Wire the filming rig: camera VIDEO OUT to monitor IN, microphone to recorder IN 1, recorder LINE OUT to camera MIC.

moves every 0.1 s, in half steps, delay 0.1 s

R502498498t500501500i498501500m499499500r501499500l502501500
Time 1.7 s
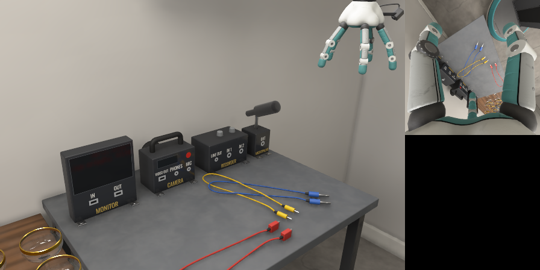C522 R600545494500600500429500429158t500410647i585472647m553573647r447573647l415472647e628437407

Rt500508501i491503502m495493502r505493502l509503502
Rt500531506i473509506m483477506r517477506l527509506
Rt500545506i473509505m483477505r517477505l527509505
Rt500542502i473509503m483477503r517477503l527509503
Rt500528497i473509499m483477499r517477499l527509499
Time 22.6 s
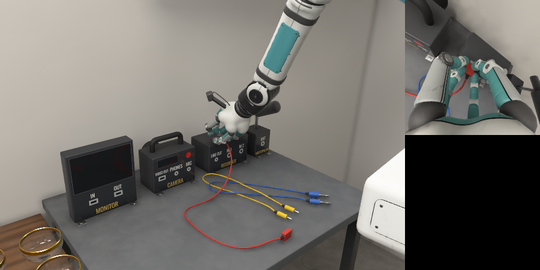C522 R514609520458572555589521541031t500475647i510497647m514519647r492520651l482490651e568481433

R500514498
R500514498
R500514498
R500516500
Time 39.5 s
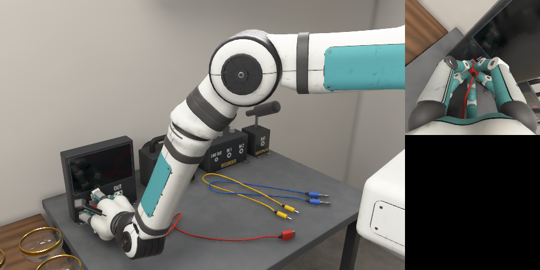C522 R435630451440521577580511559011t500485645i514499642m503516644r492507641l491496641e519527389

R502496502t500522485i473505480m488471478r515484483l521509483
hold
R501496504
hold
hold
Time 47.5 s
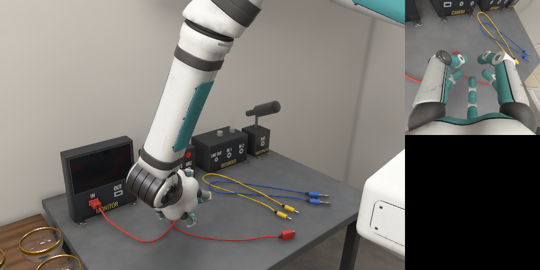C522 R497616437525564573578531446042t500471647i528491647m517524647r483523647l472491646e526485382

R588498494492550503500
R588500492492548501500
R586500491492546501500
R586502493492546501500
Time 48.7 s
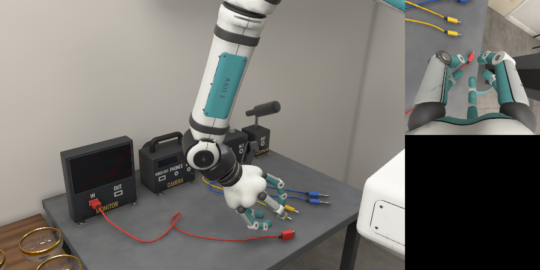C522 R542619432565573522510521403042t500471647i528491647m517524647r483523647l472491646e535479400

R502498500
hold
Rt500501500i488504500m499497500r499502500l499500500
hold
hold
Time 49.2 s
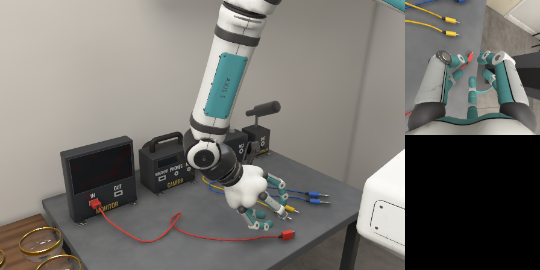C522 R542619432565573522509521403042t500471647i523493647m517523647r483524647l472491646e536479400

Rm499499500
hold
Ri499500500
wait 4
R522512505
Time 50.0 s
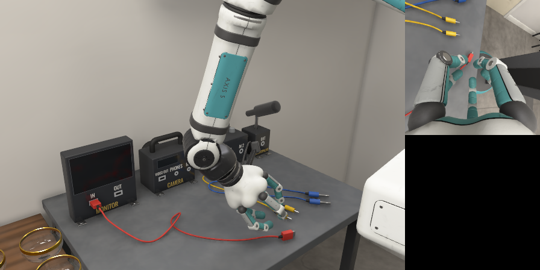C522 R542619432565573522509521403041t500472647i515495647m516521647r482525647l471491646e536479400

R541526511
R554538517498498500500
R556544520
R547542514
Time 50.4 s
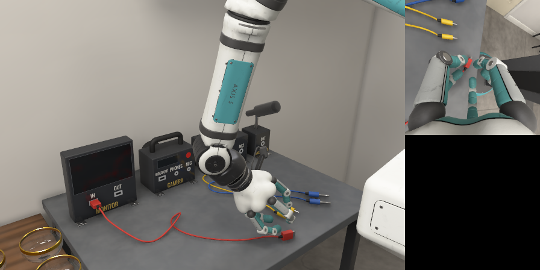C522 R550626435565573522510520403041t500472647i515495647m516521647r482525647l471491646e536484406

R531534510
R513518512
R502502516
R497492520
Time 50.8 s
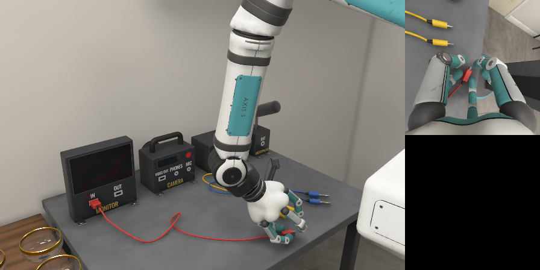C522 R555632438565573522510520403041t500472647i515495647m516521647r482525647l471491646e537488410

R497490520
R495492520
R495496522
R495498522
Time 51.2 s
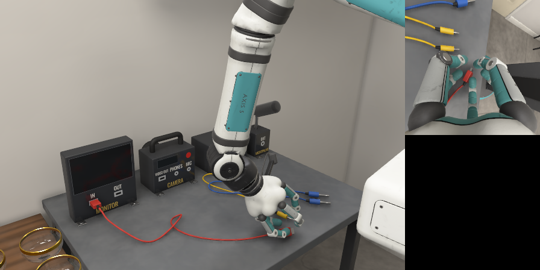C522 R554630442565573522510520403041t500472647i515495647m516521647r482525647l471491646e538487411

R493496519
R487482508
R479464493
R463456473
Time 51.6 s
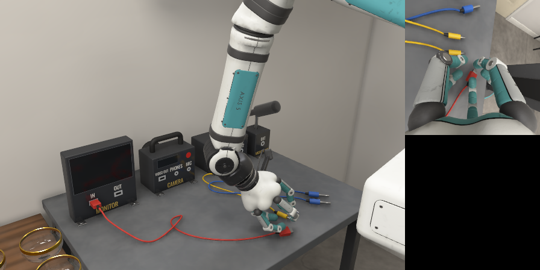C522 R551628445565573522510520403041t500472647i515495647m516521647r482525647l471491646e538485410

R451460457
R455470458
R468478467
R486488484500500500500
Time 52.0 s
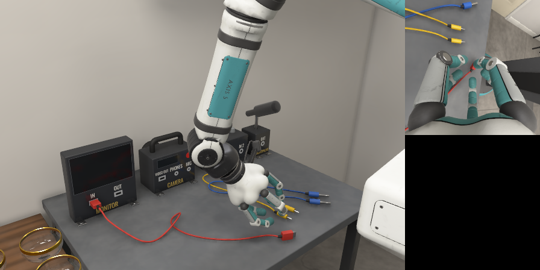C522 R541621437565573522510521403041t500472647i515495647m516521647r482525647l471491646e536481402

hold
R502498500
hold
hold
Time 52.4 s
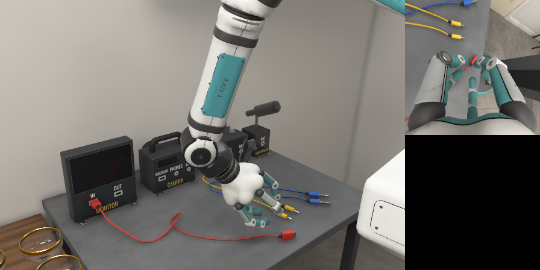C522 R540620436565573523511521403041t500472647i515495647m516521647r482525647l471491646e536480402

hold
hold
R502500498
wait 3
R522510501500504500500
R544524500500508500500
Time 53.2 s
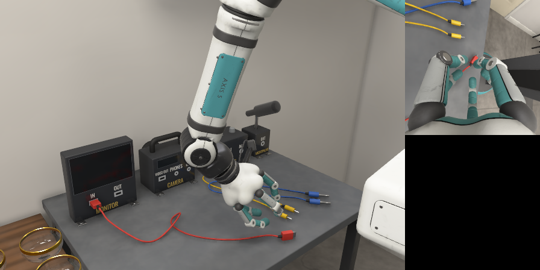C522 R541621436565573522509521403041t500472647i515495647m516521647r482525647l471491646e536481402

R563536500500512502500
R566540501500514502500
R554540501500510500500
R534534501
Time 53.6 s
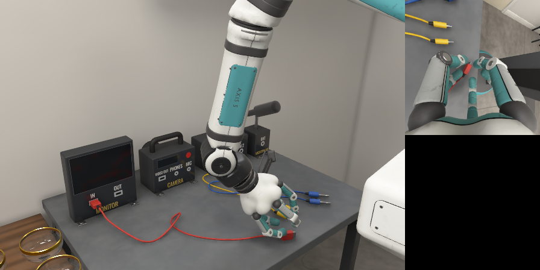C522 R554629436566573516501521402041t500472647i515495647m516521647r482525647l471491646e537486409

R519520494500502500500
R512504487
R509494481
R509490479
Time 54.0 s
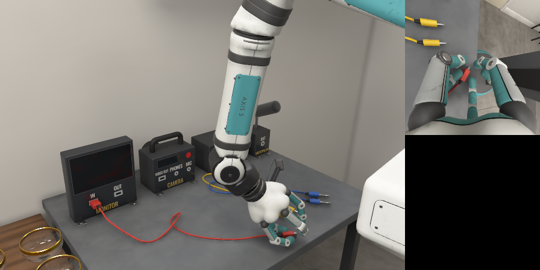C522 R556631433566573516500521402041t500472647i515495647m516521647r482525647l471491647e537487409

R509492479
R507494479
R507498479
R505498480
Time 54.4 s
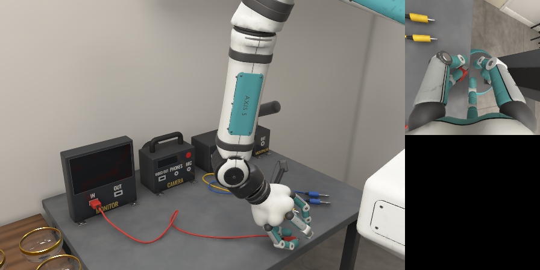C522 R558630429566573516500521402041t500472647i515495647m516521647r482525647l471491647e536485407

R496482485
R481464491
R456458500
R435460505
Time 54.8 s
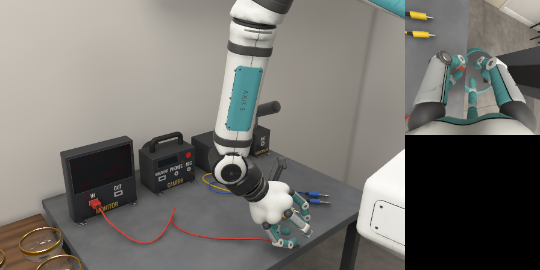C522 R553625427566573516500521402041t500472647i515495647m516521647r482525647l471491647e536481403

R438468508
R455478506
R479488503
hold
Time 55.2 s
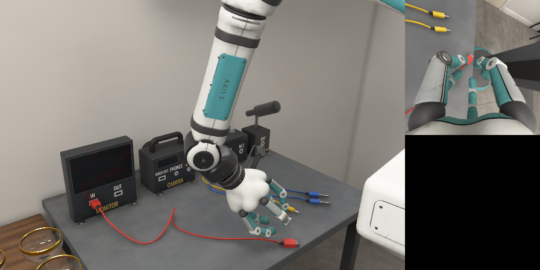C522 R542620428566573516500521402041t500472647i515495647m516521647r482525647l471491647e535480400

R502498500
hold
R504502501
R516512502500508500500
R529526506500516500500
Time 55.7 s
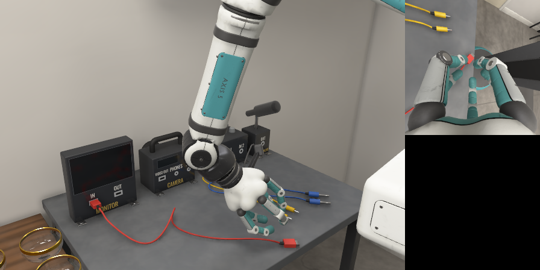C522 R542620428567573515500521402041t500472647i515495647m516521647r482525647l471491647e535481401

R541536508500522500500
R543540508500524500500
R541540508500522502500
R536538505500518502500
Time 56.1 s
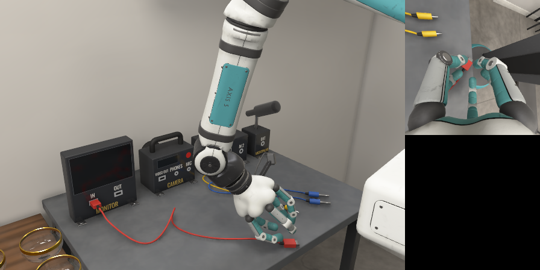C522 R550628429568573504484520403041t500472647i515495647m516521647r482525647l471491647e537487409

R524530503
R514520502502502500500
R508510499
R504502499500500500500
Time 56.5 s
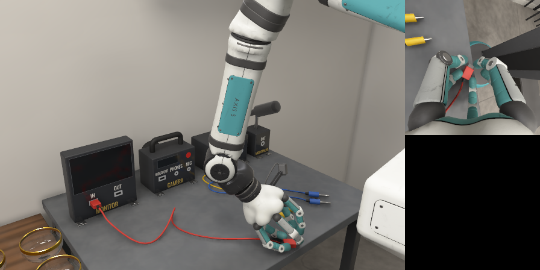C522 R555634430568573500478521405041t500472647i515495647m516521647r482525647l471491647e537491412

Rr499500500
Rl499500500
Rr505491500l510504500
Rr506490501l511504501
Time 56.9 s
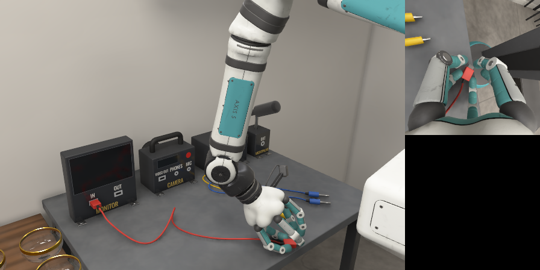C522 R555634430568573500478521405040t500472647i515495647m516521647r483524647l472491647e537491412

Rl511504501
Rl510507500
Rl510510499
Rl511512497
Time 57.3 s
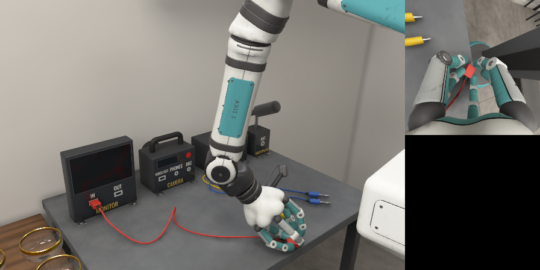C522 R555634430568573500478521405037t500472647i515495647m516521647r489522649l481490650e537491412

Rr499492498l508511497
Rl505510497
hold
hold
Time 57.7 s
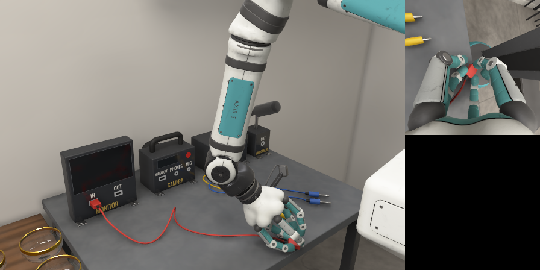C522 R555634430568573500478521405038t500472647i515495647m516521647r489524650l484492650e537491412

R502478500
R501456504500498500500
R496436516500490500500
R490426531500478500500
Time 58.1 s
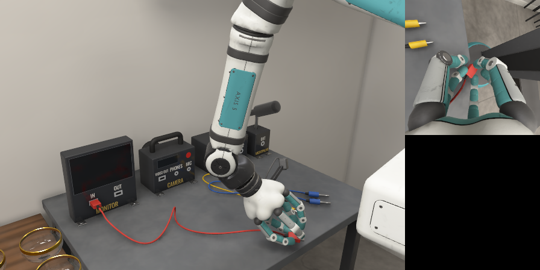C522 R554626431568573502481521404038t500472647i515495647m516521647r489524650l484492650e539484410

R480426548500466500500
R476434559500458500500
R475444563500454500500
R475452565502452500500
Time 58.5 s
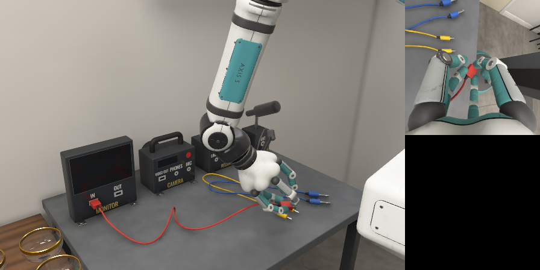C522 R549612443564574521509520403038t500472647i515495647m516521647r489524650l484492650e543473406

R475464563502450500500
R478476562502452498500
R480488560502452500500
R480496558502452500500
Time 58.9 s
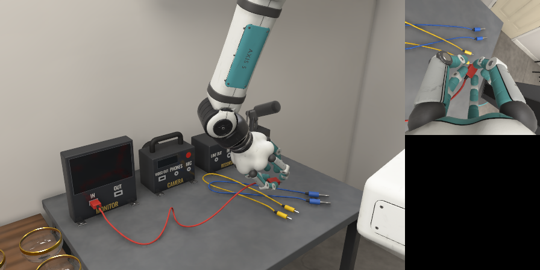C522 R543607458553573543543521412038t500472647i515495647m516521647r489524650l484492650e546469405

R482498556500452500500
R482498556500452500500
R482498556502452502500
R482498556502452502500
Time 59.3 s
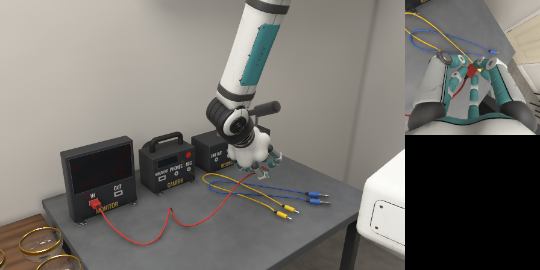C522 R538607470534573559571521433038t500472647i515495647m516521647r489524650l484492650e549468407

R484500556502452500500
R484500556502452500500
R482500556500452502500
R482498558500452502500
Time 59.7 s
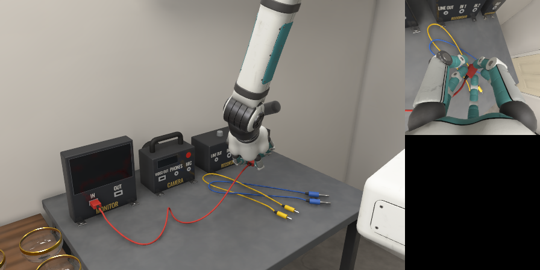C522 R533607483512573568590521462038t500472647i515495647m516521647r489524650l484492650e554468413

R482498562500452502500
R479496564502452500500
R475494569502454500500
R472494573500456502500
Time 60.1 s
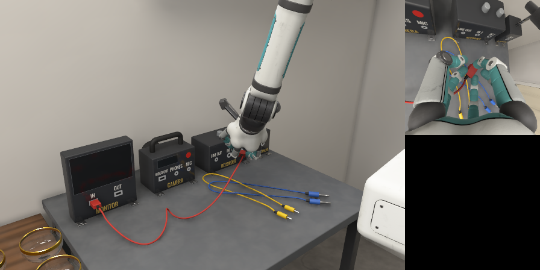C522 R527607496488572568598521495038t500472647i515495647m516521647r489524650l484492650e561469420

R470492575500458502500
R468490570502460502500
R471490563502466502500
R474492555500472502500
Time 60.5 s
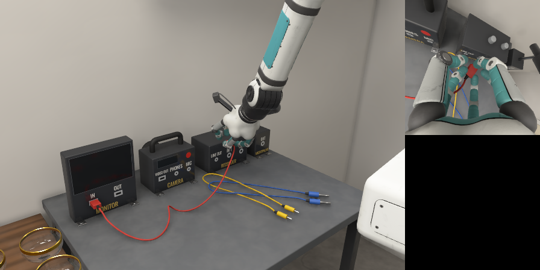C522 R520605511469572562595522522038t500472647i515495647m516521647r489524650l484492650e566473427

R477492549500476500500
R480492544502478500500
R483492538502480500500
R486494528500484500500
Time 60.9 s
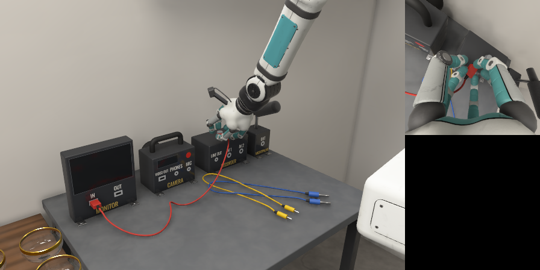C522 R515604521460572556590521537038t500472647i515495647m516521647r489524650l485492650e569477431

R494496513
hold
hold
hold
hold
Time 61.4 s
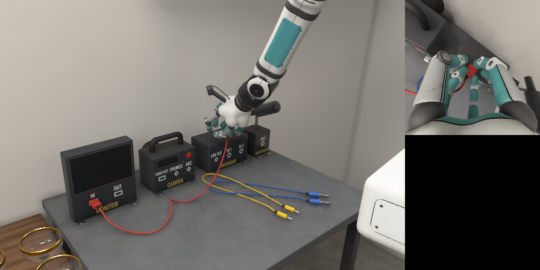C522 R514604523458572555589521540038t500472647i515495647m516521647r489524650l485492650e569478432

R498498498
hold
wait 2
Rt500504500i494502500m499499500
hold
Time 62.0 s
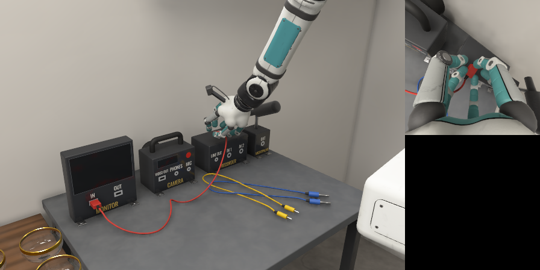C522 R514604523458572555589521540037t500473647i515495647m515521647r489524650l485492650e569478432

hold
Rm499499500
hold
hold
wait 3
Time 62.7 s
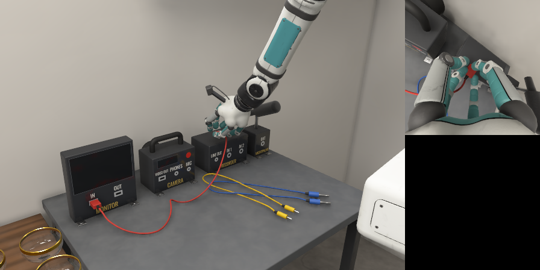C522 R514604523458572555589521540034t500476647i510497647m514520647r489524650l485492650e569478432

R503510490500494500500
R504524486500488500500
R504528486500488502500
R504526488500490502500
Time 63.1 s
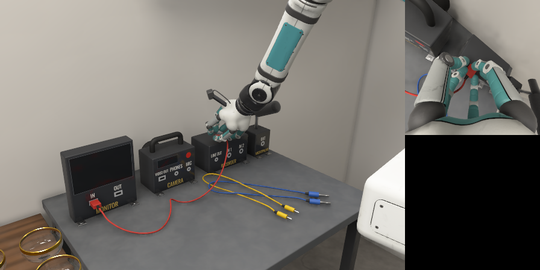C522 R514608521454572552586522546034t500476647i510497647m514520647r489524650l485492650e569481434

R503520492500494500500
R503516496
R500514498
R500512500
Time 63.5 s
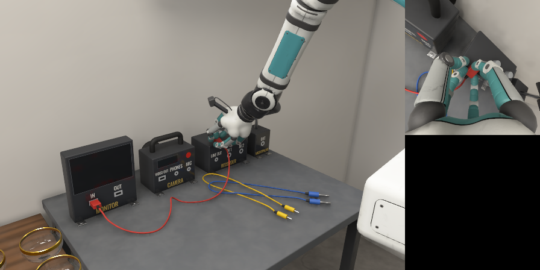C522 R514612520453572551585522548034t500476647i510497647m514520647r489524650l486492650e569483435

R502516500l501509498
R502518500
R502514498i497501499
Ri494502497r504496498
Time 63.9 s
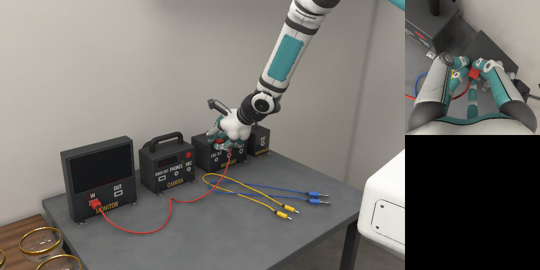C522 R514613520452572551585522549032t500476647i513496648m515521647r486518649l486495649e569485436

Ri491503497m499498499r505500499
Ri488503495m498497498r505501499l500506500
R503510496500500500500t500502500i498500499m499499500r503495498l504502498
R505512495503502504500t500503499i497501498m499499499r503494497l506501497
